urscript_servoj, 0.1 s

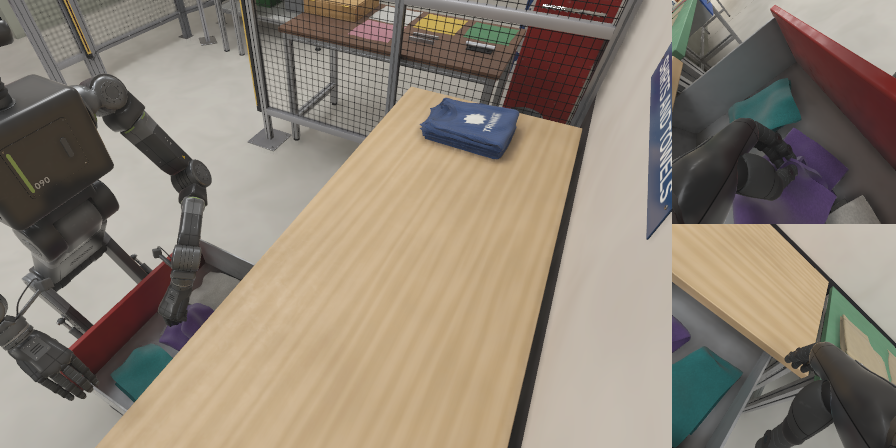R joints 43 82 -77 137 21 -57 76, 323 -293 883, 0 0 -100, 100 1 0, 96, tips 15 -12 123, 21 106 124, 4 106 125, -13 107 122, -28 103 103. L joints 25 17 -59 88 -129 67 140, 304 -12 699, -8 15 -99, 2 99 15, 0, tips 21 -43 122, 26 -59 126, 6 -56 126, -10 -43 56, -22 -42 51. Torso joints 346. Base. Camera 1028 -361 1761, -33 61 -72, 88 47 0
servoj([0.7470, 1.4270, -1.3481, 2.3951, 0.3734, -1.0025, 1.3196]) # right
rq_move(0) # right
set_thumb([0.015, -0.012, 0.123]) # right
set_index([0.021, 0.106, 0.124]) # right
set_middle([0.004, 0.106, 0.125]) # right
set_ring([-0.013, 0.107, 0.122]) # right
set_little([-0.028, 0.103, 0.103]) # right
servoj([0.4294, 0.2935, -1.0323, 1.5281, -2.2556, 1.1703, 2.4451]) # left
rq_move(255) # left
set_thumb([0.021, -0.043, 0.122]) # left
set_index([0.026, -0.059, 0.126]) # left
set_middle([0.006, -0.056, 0.126]) # left
set_ring([-0.010, -0.043, 0.056]) # left
set_little([-0.022, -0.042, 0.051]) # left
set_torso([0.346])
set_base([0.000, 0.000, 0.0000])

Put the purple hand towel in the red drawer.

rq_move(1) # right
set_index([0.021, 0.107, 0.124]) # right
set_little([-0.028, 0.104, 0.102]) # right
servoj([0.4140, 0.2804, -1.0335, 1.5042, -2.2537, 1.1305, 2.4218]) # left
set_thumb([0.022, -0.079, 0.100]) # left
set_index([0.019, -0.034, 0.115]) # left
set_middle([0.004, -0.034, 0.113]) # left
set_base([0.000, 0.000, 0.0001])
